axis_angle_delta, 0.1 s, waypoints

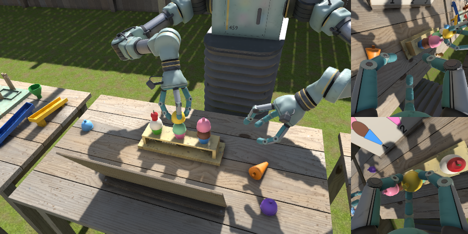R 534 -128 165, 44 26 -86, -72 -46 -51, 41, tips 0 -24 146, 28 14 147, -27 14 147. L 519 128 160, 17 -69 -70, 17 -68 71, 63, tips 0 39 146, 34 -20 147, -34 -20 147. Base. Camera 1128 149 732, -68 -33 -66, -37 93 -8

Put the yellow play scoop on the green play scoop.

right position: 0.0 0.1 -1.3; rotation: -0.88 0.48 0.01 0.5; gripper: 2.7; thumb: 0.0 0.6 -0.2; index: -1.7 -0.6 -0.6; middle: 1.6 -0.5 -0.5
left position: 0.0 -0.1 0.0; rotation: 0.96 -0.22 -0.14 0.1; gripper: 6.3; thumb: 0.0 0.0 0.0; index: 0.0 0.0 0.0; middle: 0.0 0.0 0.0
base: 0.0 0.0 0.0
